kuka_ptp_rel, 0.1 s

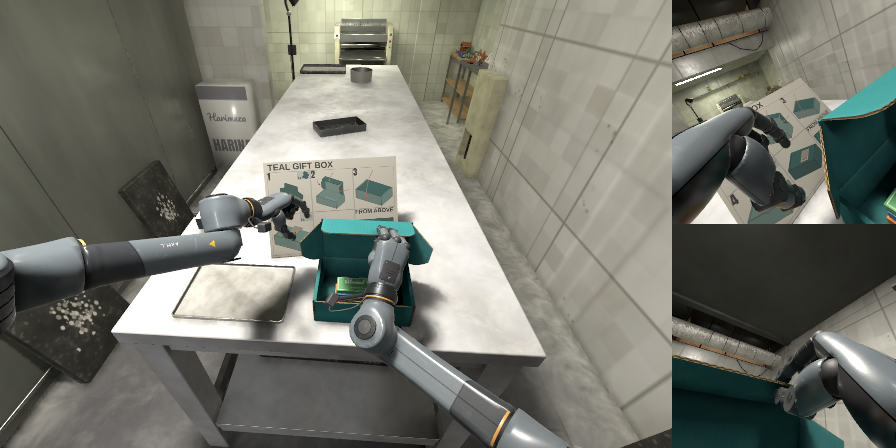R joints 25 22 -48 77 -88 -67 137, 662 -76 248, 98 -2 -18, 16 -37 92, 0, tips 17 40 122, 24 52 124, 6 44 64, -14 43 56. L joints 68 58 -89 82 36 -3 72, 740 132 207, 26 -40 -88, -86 32 -40, 34, tips 17 -11 124, 27 -81 125, 6 -44 75, -13 -40 67. Torso joints 855. Base. Head 3 38. Camera 134 5 682, 79 4 -61, 5 -100 0

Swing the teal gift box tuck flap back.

R: PTP_REL {A1 -0.13, A2 -0.02, A3 -0.15, A4 -0.26, A5 -0.34, A6 -0.28, A7 0.34}
R: GRIP(0.1)
L: PTP_REL {A1 -0.08, A2 0.10, A3 0.12, A4 0.14, A5 -0.08, A6 -0.05, A7 0.00}
L: GRIP(34.8)
